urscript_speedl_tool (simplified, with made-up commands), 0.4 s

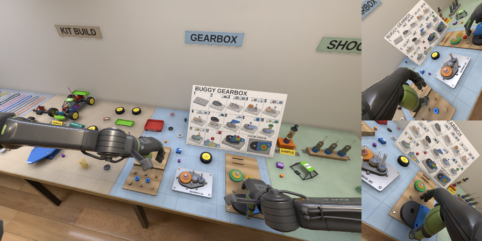R 237 579 239, 5 100 -1, 21 0 98, 84, tips 15 -3 125, 23 96 126, 6 97 126, -10 40 66, -22 39 59. L -95 493 338, 2 100 0, -60 1 -80, 24, tips 15 -28 124, 24 -66 126, 7 -66 126, -10 -40 66, -21 -39 59. Base. Camera 628, 0 65 76, 100 0 0

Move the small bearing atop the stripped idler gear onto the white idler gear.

right: speedl(in_tool([-0.003, 0.002, -0.074, 0.00, 0.00, 0.00]), a=5)
right: rq_move(30)
right: set_thumb([0.000, 0.000, 0.000])
right: set_index([0.000, 0.000, 0.000])
right: set_middle([0.000, 0.000, 0.000])
right: set_ring([0.000, 0.000, 0.000])
right: set_little([0.000, 0.000, 0.000])
left: speedl(in_tool([0.000, 0.000, 0.000, 0.00, 0.00, 0.00]), a=5)
left: rq_move(193)
left: set_thumb([0.000, 0.000, 0.000])
left: set_index([0.000, 0.000, 0.000])
left: set_middle([0.000, 0.000, 0.000])
left: set_ring([0.000, 0.000, 0.000])
left: set_little([0.000, 0.000, 0.000])
set_base([0.000, 0.000, 0.000])
